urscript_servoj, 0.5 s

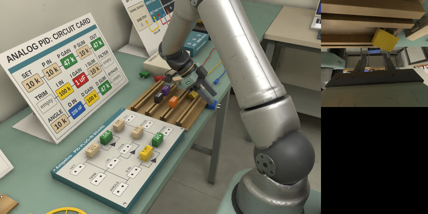R joints 29 40 -11 101 -27 74 -33, 310 -346 12, -70 -13 -71, 17 -98 0, 48. Torso joints 455. Camera 51 510 587, 39 -72 -58, -88 -48 0
servoj([0.5003, 0.7023, -0.1897, 1.7544, -0.4639, 1.2857, -0.5837])
rq_move(144)
set_torso([0.455])

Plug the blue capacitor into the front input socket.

servoj([0.5004, 0.7438, -0.1884, 1.7560, -0.4628, 1.2455, -0.5624])
